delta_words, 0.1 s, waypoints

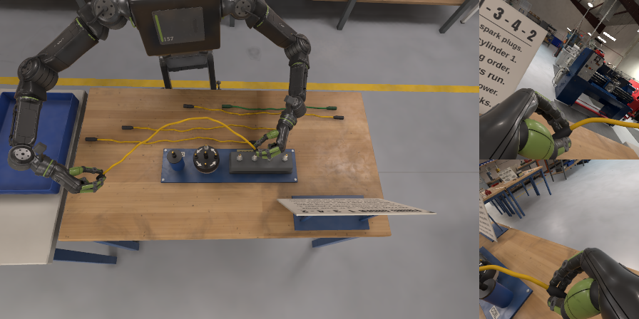R -424 941 304, 69 60 40, 40 14 -90, 11, tips 14 32 125, 23 58 125, 6 59 124, -10 43 56, -22 42 51. L 118 927 409, -89 29 -34, -33 9 94, 11, tips 15 -31 125, 23 -57 126, 7 -58 126, -10 -43 55, -22 -42 51. Base. Camera 1111, 5 93 37, 100 -6 0

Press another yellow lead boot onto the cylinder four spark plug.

R right 69 up 7 away 4 tipaway 3 ccw 3 tipright 9 close 11t501518494i499492497m499491496r501499501l501500500 L left 5 up 12 away 22 tipnear 3 ccw 10 tipleft 9 close 11t502481494i498508497m498510496r500500500l500500500 B501500500
